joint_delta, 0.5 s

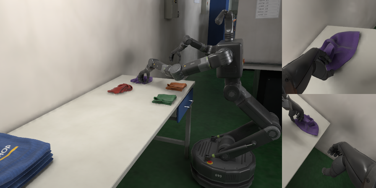R joints 69 56 -47 115 57 -90 46, 509 -268 957, 0 0 -100, 100 0 0, 56, tips 15 11 124, 21 82 125, 4 82 125, -13 83 122, -27 85 109. L joints 73 5 -58 51 40 -57 21, 704 11 819, 7 -3 -100, -94 33 -7, 25, tips 15 -26 124, 21 -67 125, 4 -66 125, -13 -67 122, -28 -69 109. Torso joints 228. Base. Camera -92 1843 1405, 39 -86 -33, -91 -41 -3

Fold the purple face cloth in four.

R500499500498500500499499t500500500i500500500m500500500r500500500l500500500 L497495499489499508497501t501499500i500500500m499499501r500500500l500500500 B500500500
